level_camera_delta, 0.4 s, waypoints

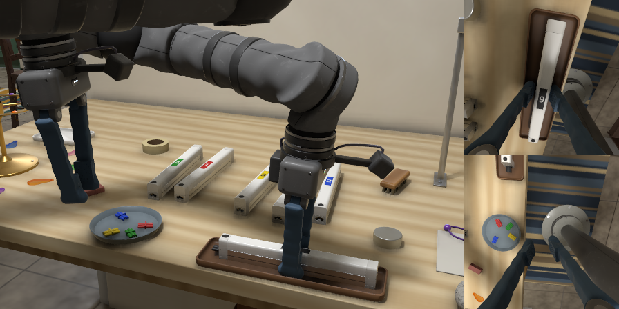R -204 281 627, 10 99 -1, -13 0 -99, 26. L 86 390 620, -6 100 3, -35 0 -94, 27. Camera 410, 0 35 94, 100 0 0

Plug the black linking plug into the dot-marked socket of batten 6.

L501463500500500500500
